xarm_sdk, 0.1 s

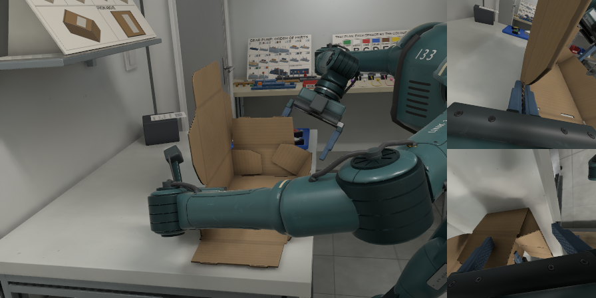R 357 -45 83, 47 40 -79, -88 23 -41, 110. L 521 189 51, 1 -94 -33, -100 -3 4, 3. Base. Camera 298 901 387, 24 -92 -31, -97 -23 -8
right.set_servo_cartesian([357.5, -45.2, 82.7, -152.6, 27.6, -91.0])
right.set_gripper_position(850)
left.set_servo_cartesian([521.3, 189.0, 50.6, 172.5, -70.6, -81.2])
left.set_gripper_position(21)
base.move(0.0, 0.0, 0.0)

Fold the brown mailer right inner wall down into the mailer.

right.set_servo_cartesian([362.9, -44.2, 82.5, -150.3, 27.3, -89.9])
right.set_gripper_position(711)
left.set_servo_cartesian([520.5, 189.3, 48.7, 175.2, -70.0, -84.7])
left.set_gripper_position(0)
base.move(0.1, 0.0, 0.0)
